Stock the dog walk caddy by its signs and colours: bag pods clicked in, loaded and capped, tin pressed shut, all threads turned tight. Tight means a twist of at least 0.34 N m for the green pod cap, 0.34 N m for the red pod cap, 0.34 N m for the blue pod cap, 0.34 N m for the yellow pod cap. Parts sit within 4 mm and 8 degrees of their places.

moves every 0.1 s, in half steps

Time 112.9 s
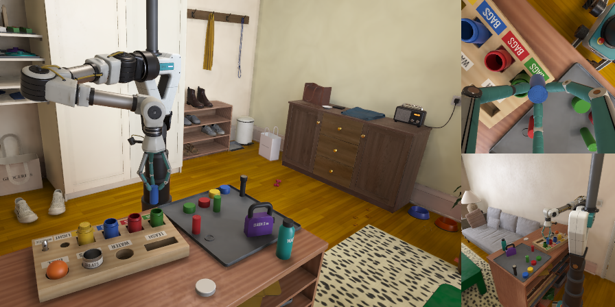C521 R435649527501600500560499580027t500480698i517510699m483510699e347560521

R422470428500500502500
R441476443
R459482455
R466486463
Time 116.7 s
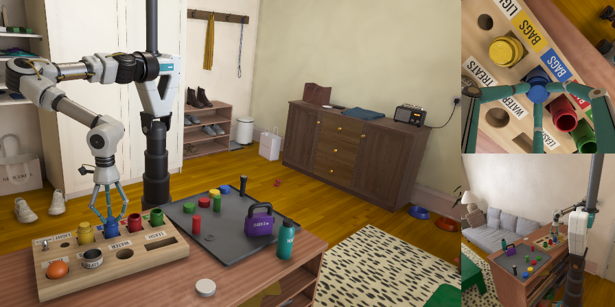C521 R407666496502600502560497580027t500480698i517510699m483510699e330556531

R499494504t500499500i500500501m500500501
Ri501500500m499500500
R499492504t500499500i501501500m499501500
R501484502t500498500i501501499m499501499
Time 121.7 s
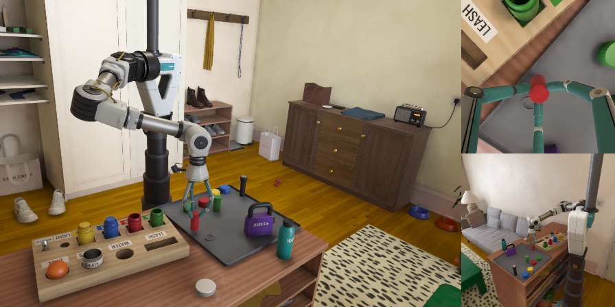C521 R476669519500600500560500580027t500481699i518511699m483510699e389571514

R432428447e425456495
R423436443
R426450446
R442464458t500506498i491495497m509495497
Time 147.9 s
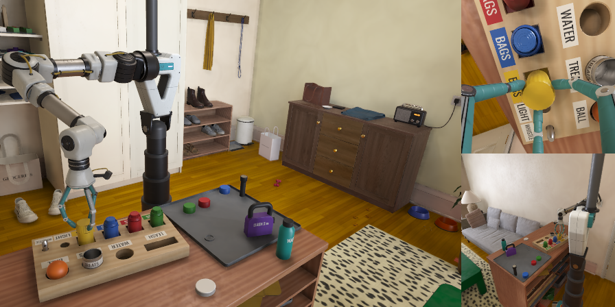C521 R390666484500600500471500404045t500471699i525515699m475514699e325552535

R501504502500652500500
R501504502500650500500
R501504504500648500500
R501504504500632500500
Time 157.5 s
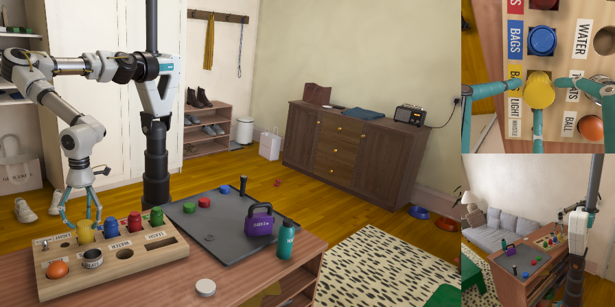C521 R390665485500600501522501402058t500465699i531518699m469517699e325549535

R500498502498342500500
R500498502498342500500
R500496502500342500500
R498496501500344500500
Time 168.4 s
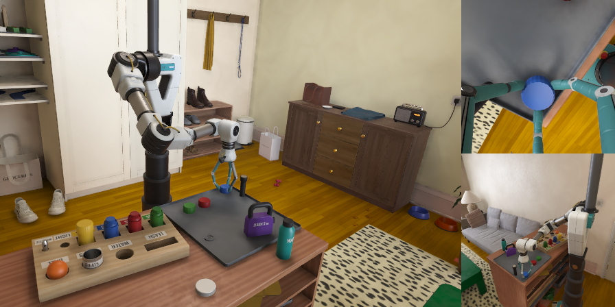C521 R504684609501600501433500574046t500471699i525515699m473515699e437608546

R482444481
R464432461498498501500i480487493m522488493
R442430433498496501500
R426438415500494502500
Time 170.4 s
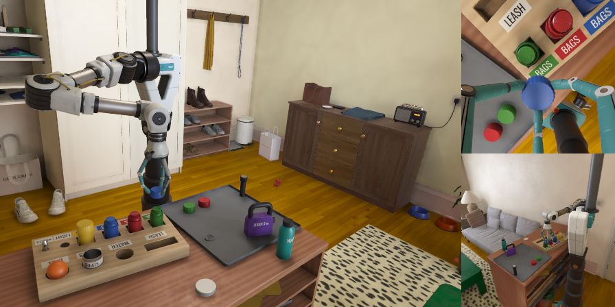C521 R437655531500600500423500563046t500471699i525515699m473515699e350567521

R406472392500494502500
R406474392498494501500
R406476392498492500500
R406484392m522489493
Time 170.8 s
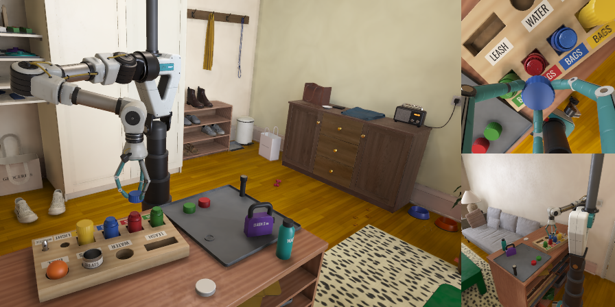C521 R424652515500600500421500561046t500471699i525515699m473515699e336558527

R408496394500494500500
R417512407500494502500
R435532427
R456542453
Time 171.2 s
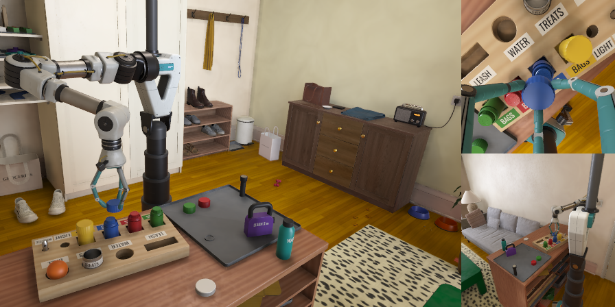C521 R409655498500600501419499558046t500471699i525514699m474516699e329553532

R477544476
R490532489
R498518500498500500500
hold
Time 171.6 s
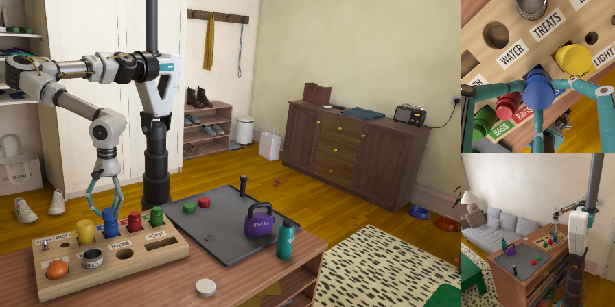C521 R407660495500600500418500558046t500471699i525514699m474516699e329554532

hold
hold
R499498504
R499500504
R499504504i478488493
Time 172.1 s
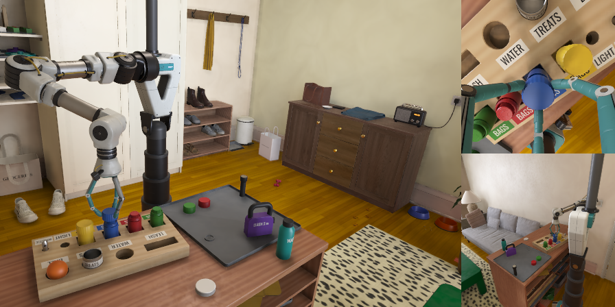C521 R407660495500600500419500558046t500471699i525514699m474516699e329554532

R499508504
R501512502
R501512502
R501512502
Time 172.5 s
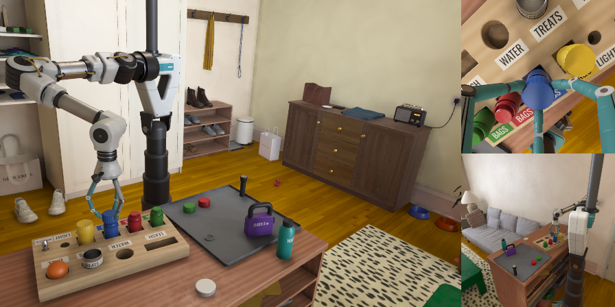C521 R407663495500600500418500558046t500471699i525515699m474516699e330554531

R499512504
R499512504
R499512504
R500512502
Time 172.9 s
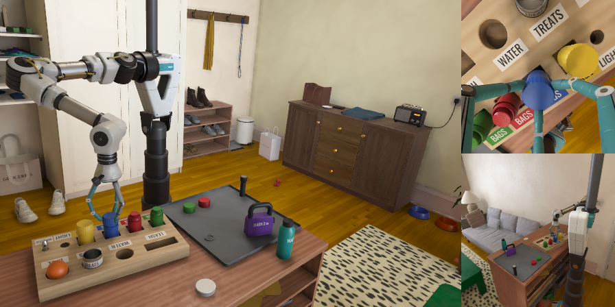C521 R407665495500600500419500558046t500471699i525515699m474516699e330555531

R500510502
R499510504
R499496504
hold
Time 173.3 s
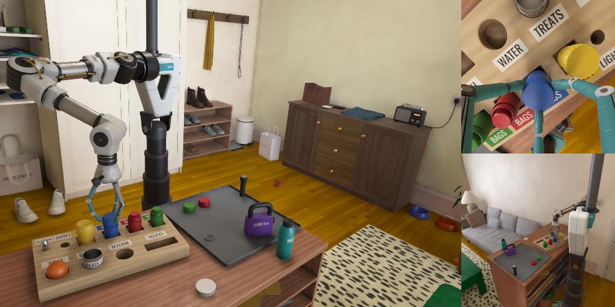C521 R407665495500600500419500558046t500471699i525515699m474516699e331555531

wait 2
Rt500515497m521487494
hold
R499500504500514498500t500516496i477488493m522487493
R501504504500540498500
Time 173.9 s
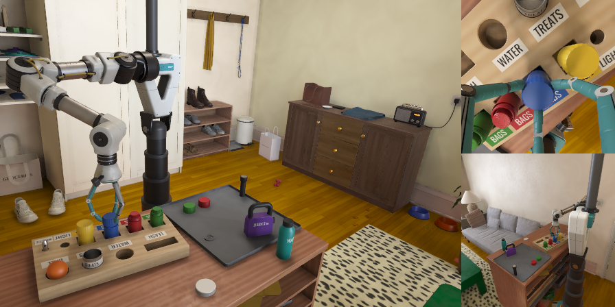C521 R407665495500600500419500559046t500471699i525514699m474516699e330555531

R499504504500576498500
R499504504500610500500
R499504504502632500500
R501504504502644500500
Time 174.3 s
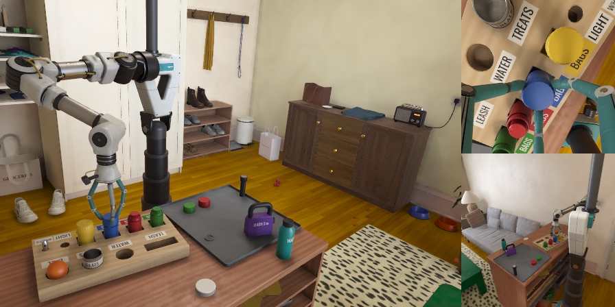C521 R407665495501600500458500591046t500471699i525514699m474516699e330555531

R501504504502648500500
R501504504500650500500
R501504504500652500500m522485493
R501504504500652500500
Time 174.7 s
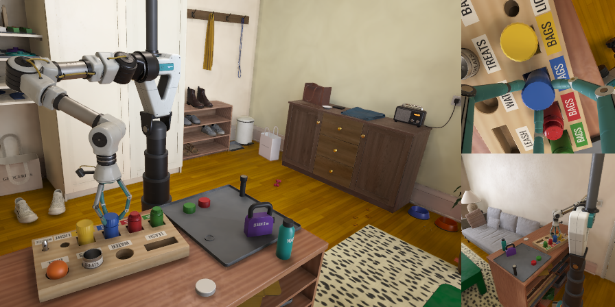C521 R407666495500600500528500596046t500471699i525514699m475516699e330555531

R501504504502652500500
R501504504502650500500
R501504504502650500500
R501504504500650500500
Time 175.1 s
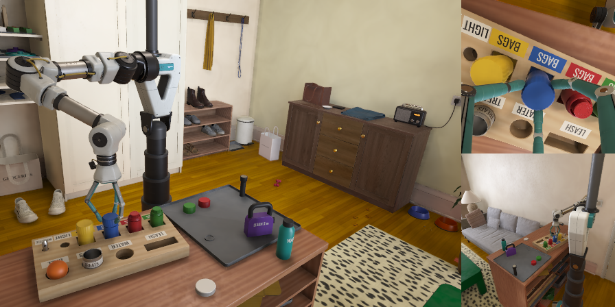C521 R407666496500600500590500544046t500471699i525514699m474515699e331555531

R501504504500652500500
R501504504500652500500
R501504502502652500500
R501504502502650500500
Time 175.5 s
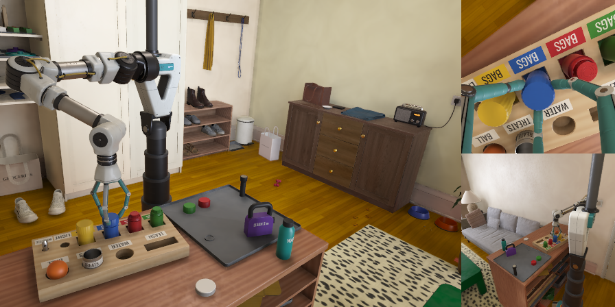C521 R407666496500600500588500453046t500471699i525514699m474515699e331555531

R501504502502650500500
R501504502500650500500
R501504502500652500500
R501504502500652500500
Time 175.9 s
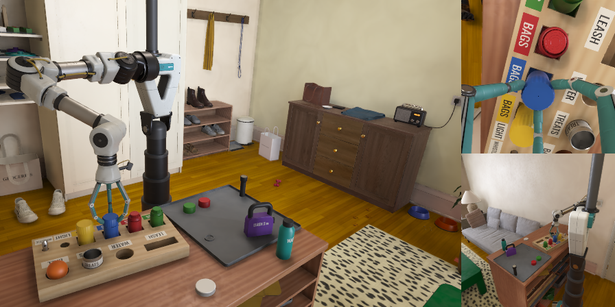C521 R407666496500600500525500403046t500471699i525514699m474515699e331555530

R501504502500652500500
R501504502500650500500
R500504502502650500500
R500504502502650500500
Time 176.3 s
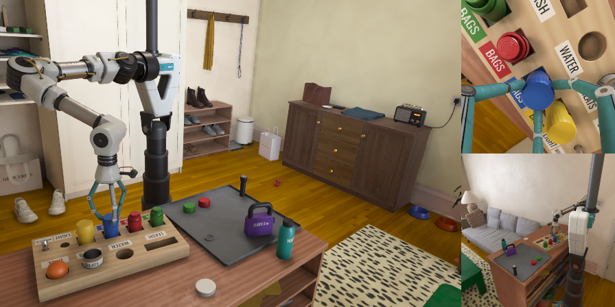C521 R407666496500600500445500416046t500471699i525515699m474515699e331555530

R500504502500642500500
R499504504500624500500
R499504504500592500500
R501504504500556500500
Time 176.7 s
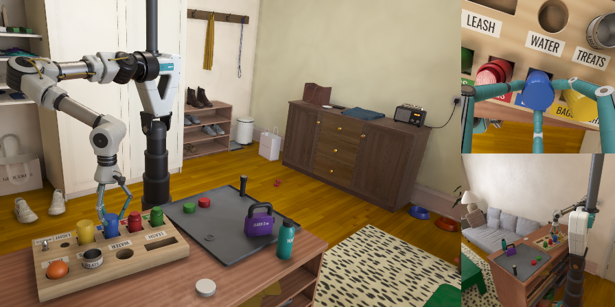C521 R407666495500600500406500466046t500471699i525515699m474515699e331555530

Ri477487492m522487493
hold
hold
hold
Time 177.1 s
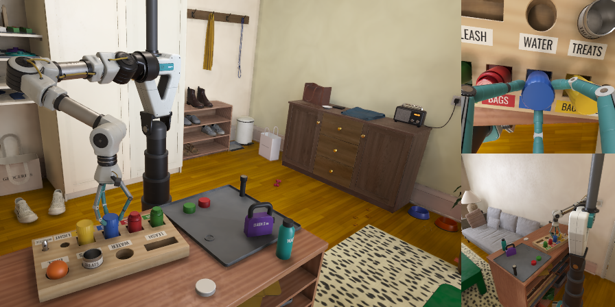C521 R407666495500600500401500483046t500471699i525515699m474516699e331555530

R499500504t500512497i483490495m517489495
R499498504t500504499i494497499m506496499
R499496504t500499500i500501500m499500500
R501496504500494500500t500499500i501501500m499501500
R501494504500470500500t500499500i501501500m499501500
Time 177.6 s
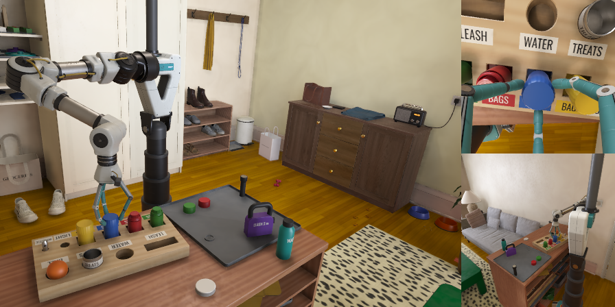C521 R407666495500600500402500483050t500469699i527516699m472516699e331555530

R501490504500440500500t500498500i501501500m498501500
R501488504500402498500t500497500i502501500m498501500
R499490504500374498500t500498500m499500500
R499492504500356500500i501500500
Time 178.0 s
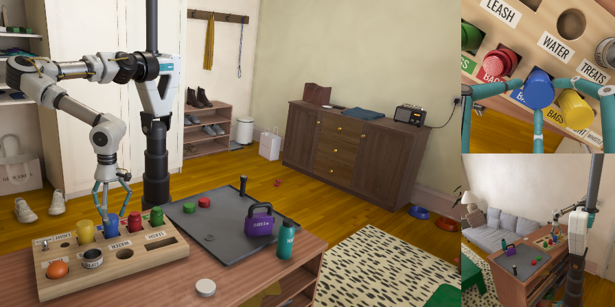C521 R407665496500600501425501434054t500467699i529517699m471517699e331554531

R499496504498348500500i502500500
R499496504498344500500t500499500i502501500m499500500
R499496504498344500500
R499496504500344500500t500498501m499501501
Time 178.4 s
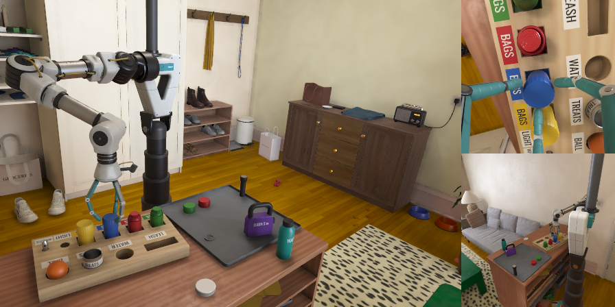C521 R407664496500600500501500400056t500466699i530518699m470517699e330554531

R499498504500344500500
R500498502500342500500
R500498502500342500500
R498496501500344500500
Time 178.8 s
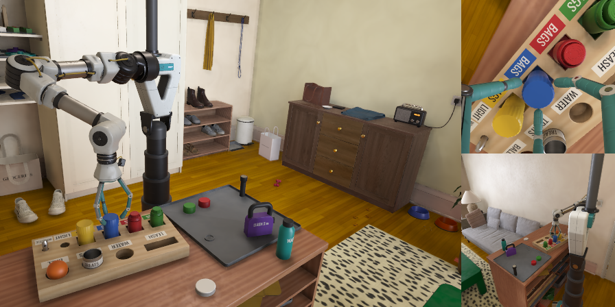C521 R407665496500600500578500437058t500464700i530518699m469518700e331554531

R498498501500344500500
R500498502498344500500
R500498502498344500500
R501496502498344500500
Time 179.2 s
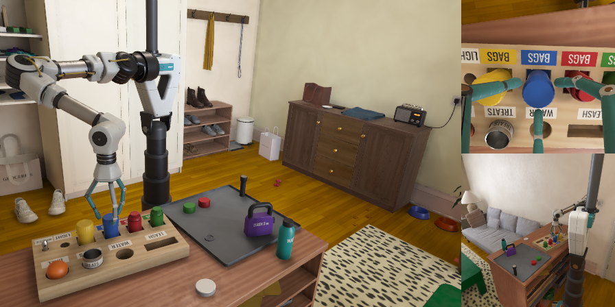C521 R407665496500600500598500519058t500464700i531518699m469518700e330553531

R501496502500342500500
R501498502500342500500
R501498502500344500500
R500498502498344500500
